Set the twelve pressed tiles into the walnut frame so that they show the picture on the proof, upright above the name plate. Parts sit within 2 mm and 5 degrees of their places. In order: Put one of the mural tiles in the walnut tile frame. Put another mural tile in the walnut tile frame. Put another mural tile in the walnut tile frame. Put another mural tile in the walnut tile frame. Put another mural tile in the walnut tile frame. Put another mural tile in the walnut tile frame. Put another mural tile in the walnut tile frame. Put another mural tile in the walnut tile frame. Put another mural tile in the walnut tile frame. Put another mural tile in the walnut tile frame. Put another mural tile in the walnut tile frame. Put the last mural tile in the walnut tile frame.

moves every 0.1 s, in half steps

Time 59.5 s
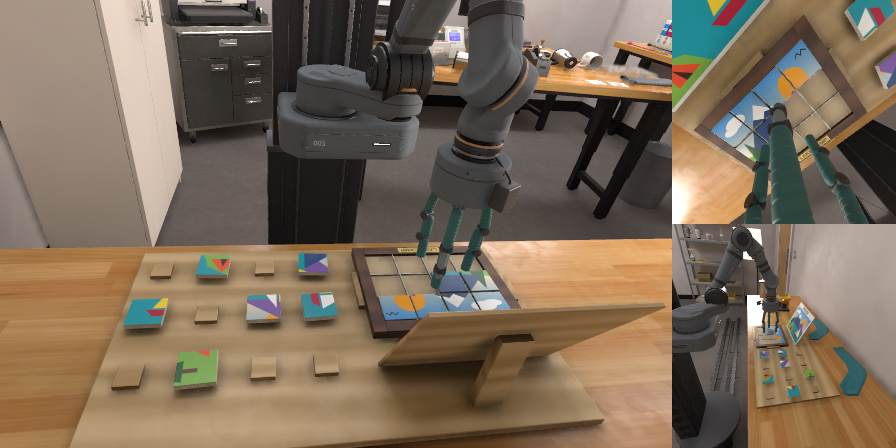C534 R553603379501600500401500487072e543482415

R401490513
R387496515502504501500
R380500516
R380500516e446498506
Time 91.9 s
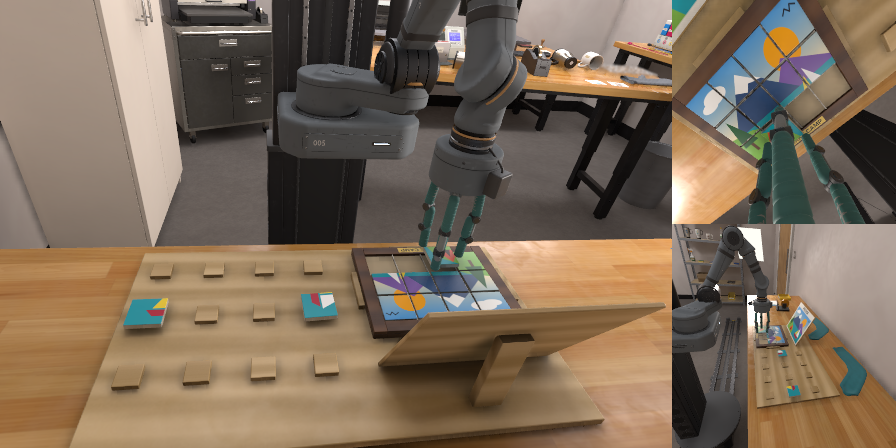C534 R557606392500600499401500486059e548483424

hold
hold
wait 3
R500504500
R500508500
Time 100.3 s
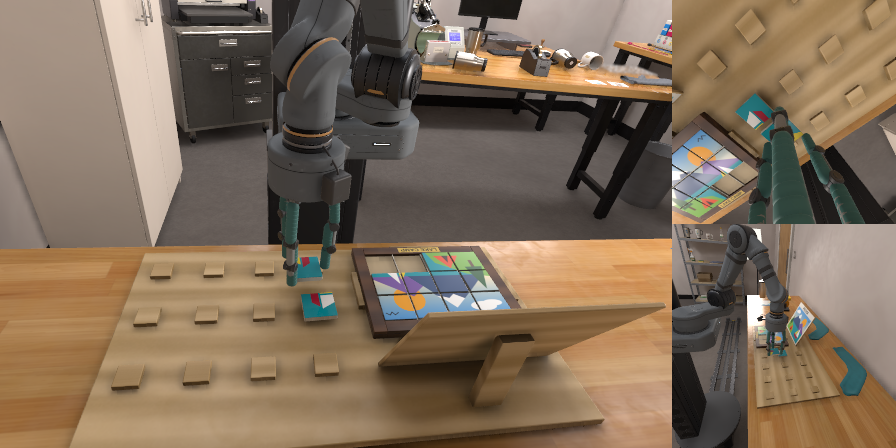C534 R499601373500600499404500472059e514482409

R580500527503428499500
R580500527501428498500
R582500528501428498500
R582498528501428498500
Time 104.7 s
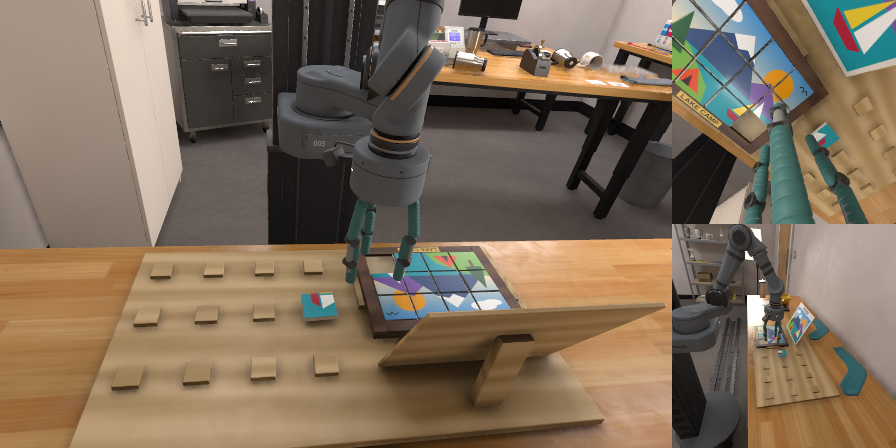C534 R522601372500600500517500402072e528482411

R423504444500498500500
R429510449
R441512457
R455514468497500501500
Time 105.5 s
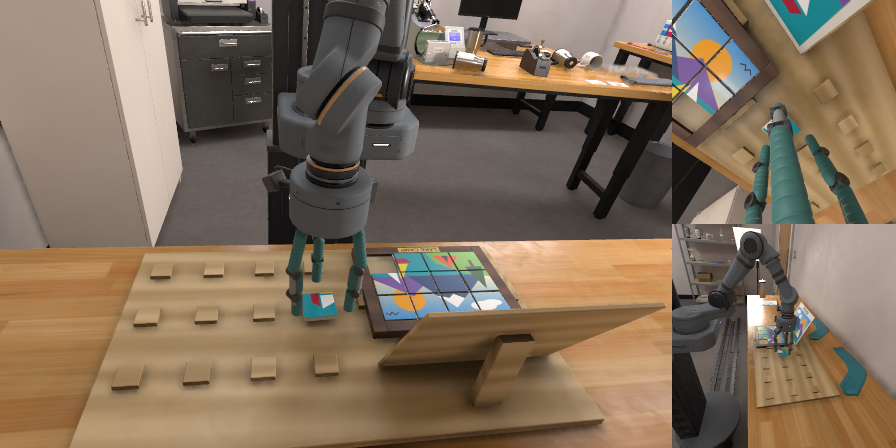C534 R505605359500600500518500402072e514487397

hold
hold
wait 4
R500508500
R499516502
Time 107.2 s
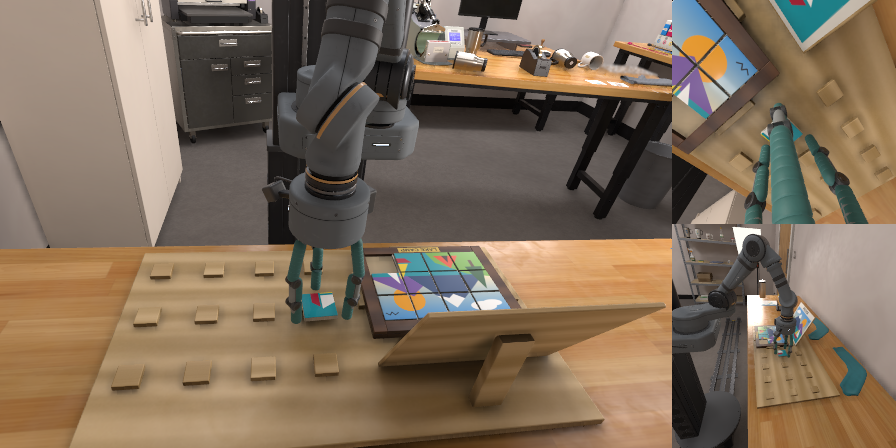C534 R505609359500600500518500402069e514489395

hold
hold
hold
hold
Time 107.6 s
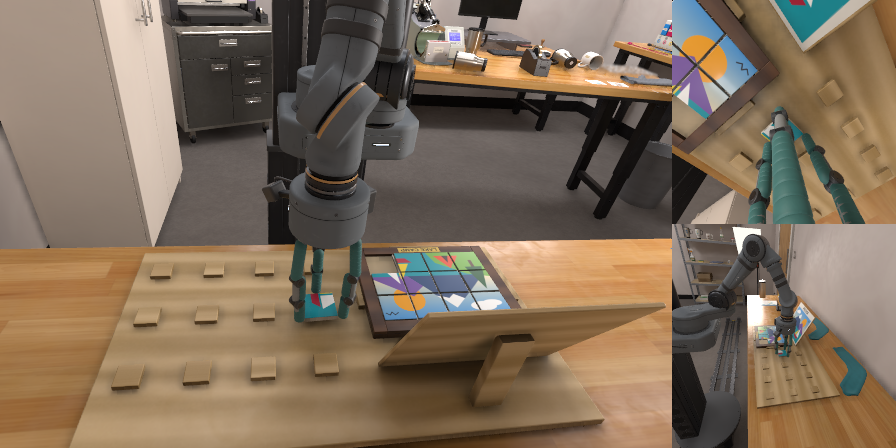C534 R505609359500600500518500402059e514489395

R500494500
R500484500
R503476504500506500500
R507474508500514500500
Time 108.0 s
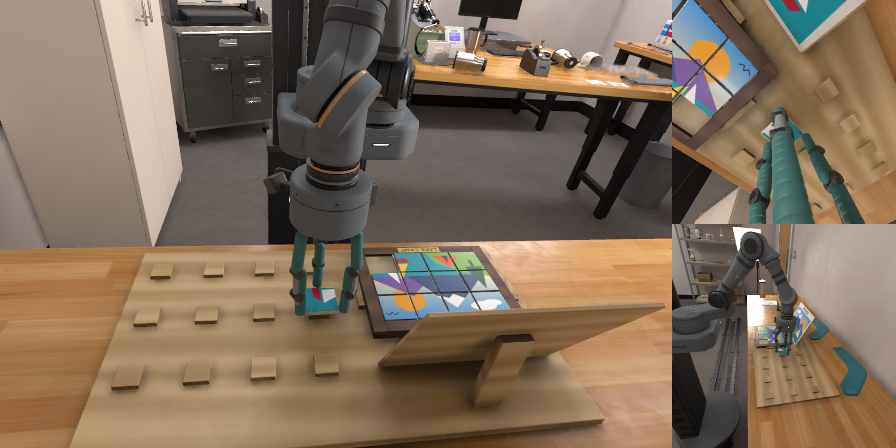C534 R505606360500600499515499401059e514487397

R516476518500528500500
R523478526500542500500
R530482534500554500500
R535490539503560499500
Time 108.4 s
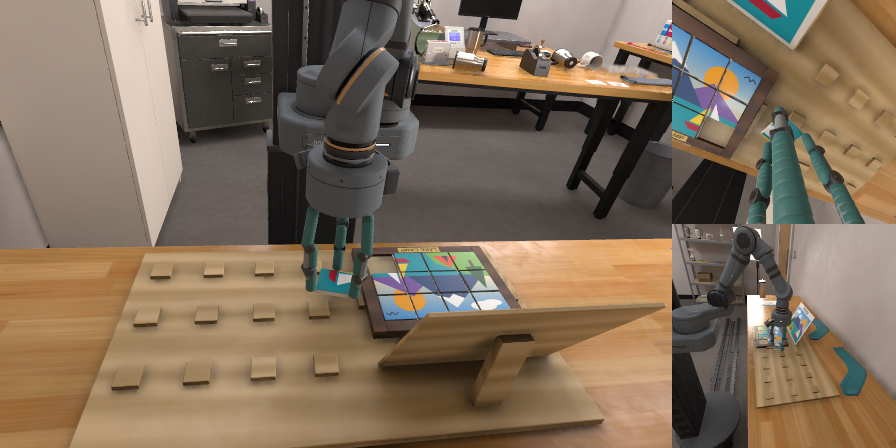C534 R511601366500600499481499402059e519484404

R537496539503564499500
R535500539502566501500e533496533
R536500541502566501500
R537500544502566501500
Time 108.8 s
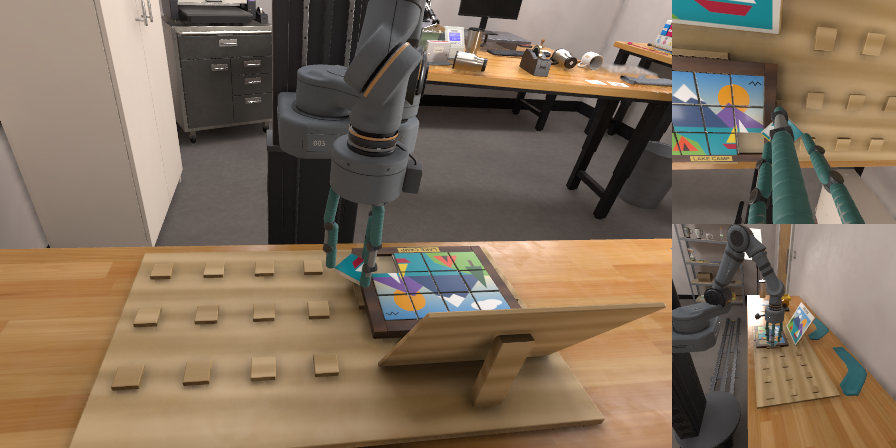C534 R519601375500600500436500423059e525482411

R536500541500566500500
R535500539500566500500
R535504539500564500500
R532510535500558500500
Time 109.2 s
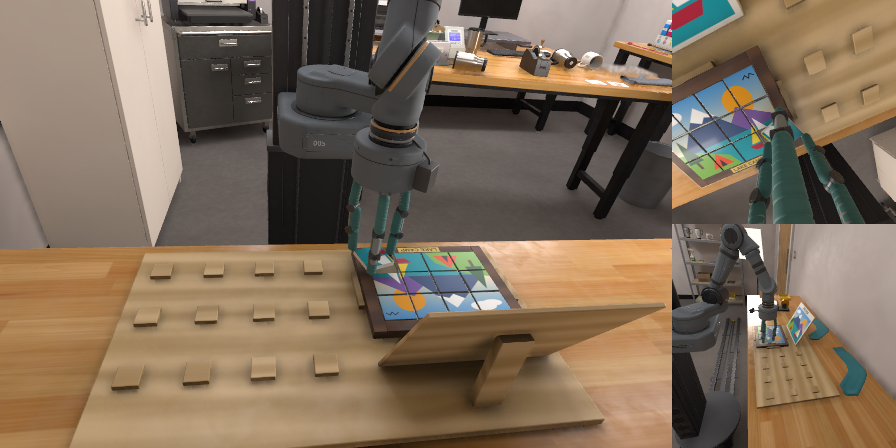C534 R525602382500600500410500456059e531481418

R526516530501548498500
R518516522501536498500
R512514512500524500500
R507510508500512500500
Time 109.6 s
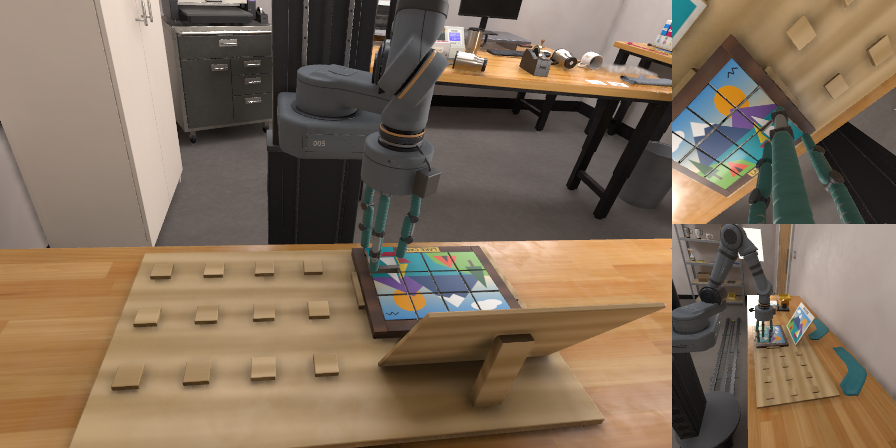C534 R530605388501600500401501485059e533482420

R503506504500504500500
hold
hold
R500498500500500500500
hold
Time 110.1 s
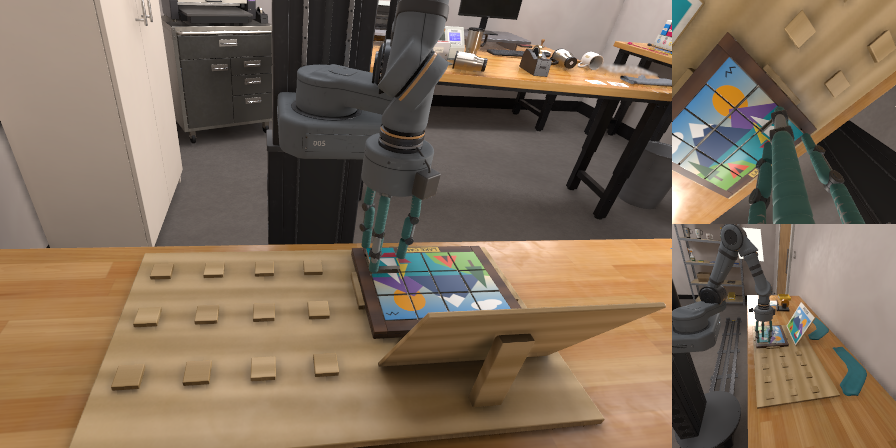C534 R530606388501600500401501486059e533482420

hold
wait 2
R501502498
R501506498
R501508498500502500500
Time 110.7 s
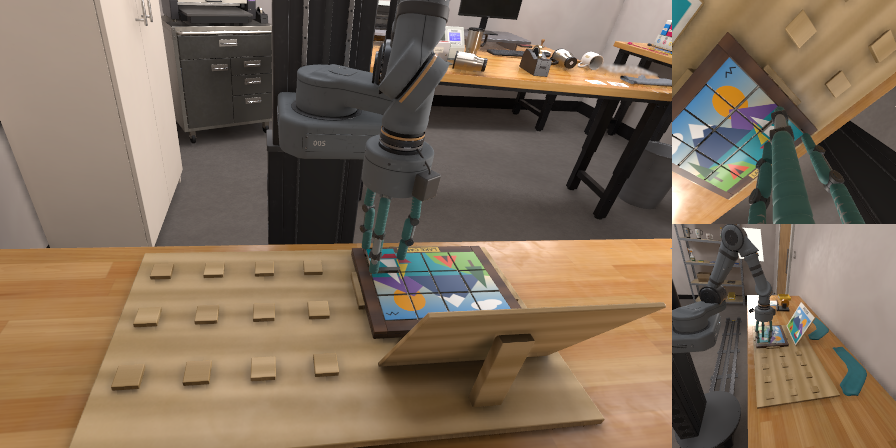C534 R530606388501600500401501486059e533482419

R500508500
R500508500
R500506500
R500504500
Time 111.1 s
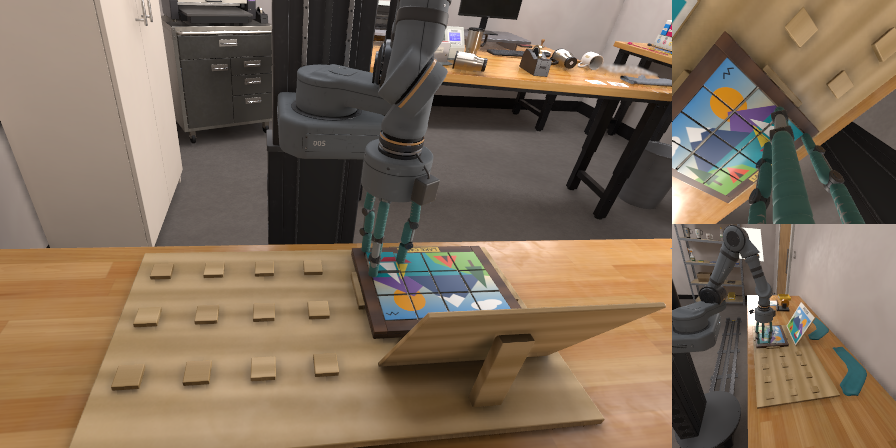C534 R530608387501600500401501487059e533483418

hold
hold
hold
R500500500500500500513
hold
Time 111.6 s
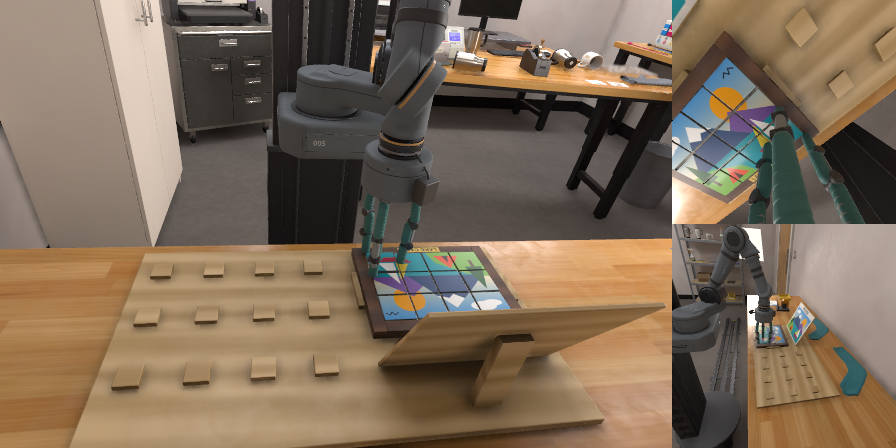C534 R530608388501600500401501487061e533483417

hold
hold
hold
hold
R500494500
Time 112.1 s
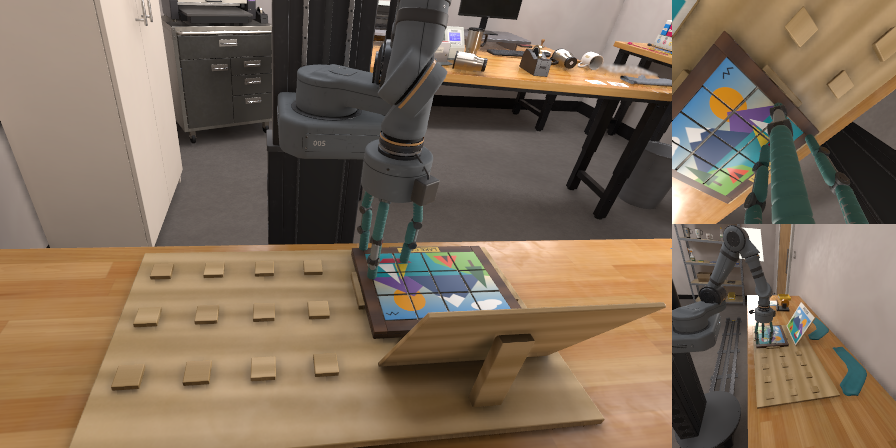C534 R530608388501600500401501487072e533483417

R500484500
R499466502
R499450506
R498438514
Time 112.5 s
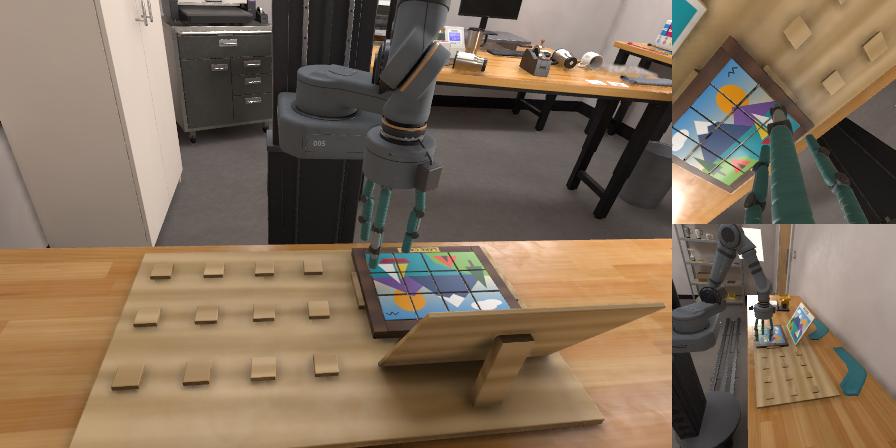C534 R530603388501600499401501487072e534480424

R496430522
R496432527
R497444525502500501500
R497460521
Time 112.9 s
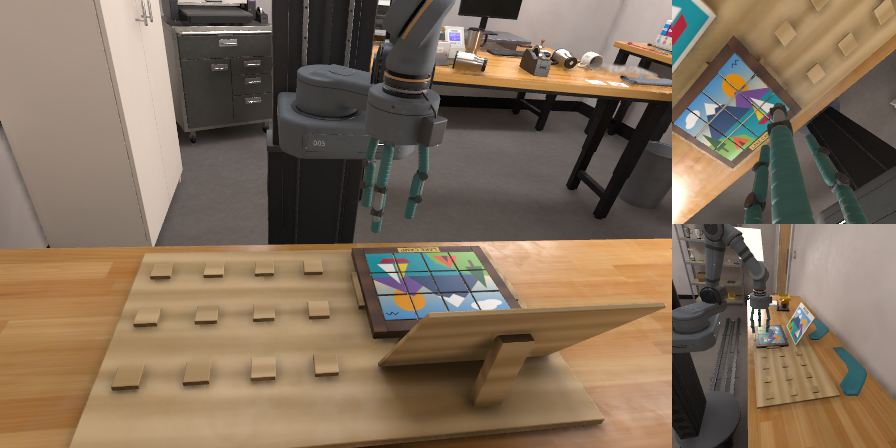C534 R529587393501600499401501487072e535475439

R499476513
R499488506
hold
hold
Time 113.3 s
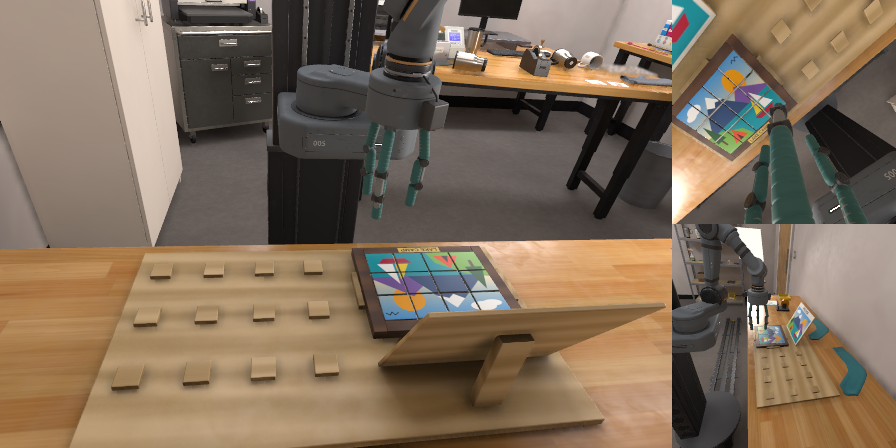C534 R529583395501600499401500487072e535474442

R500500500
hold
hold
hold
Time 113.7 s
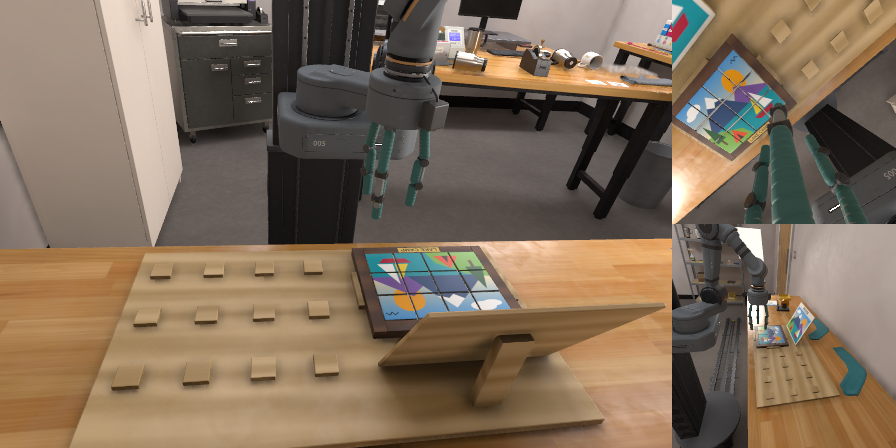C534 R529583395501600500401500487072e535474442

hold
hold
hold
hold
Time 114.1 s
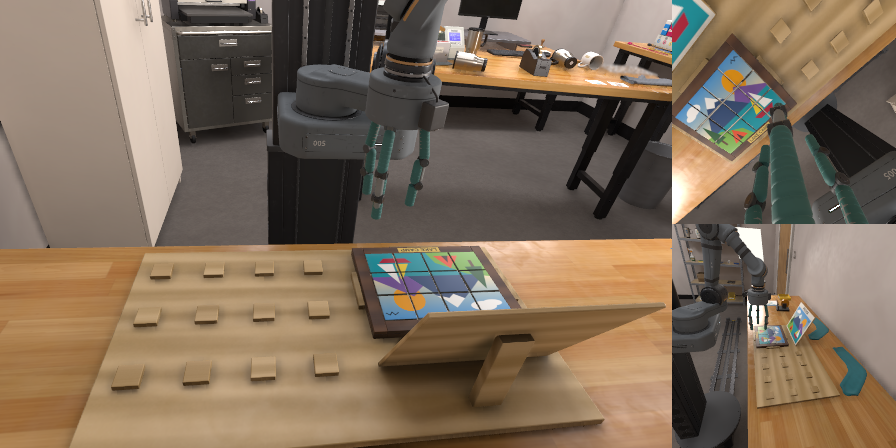C534 R529583395501600500401500487072e535474442

done
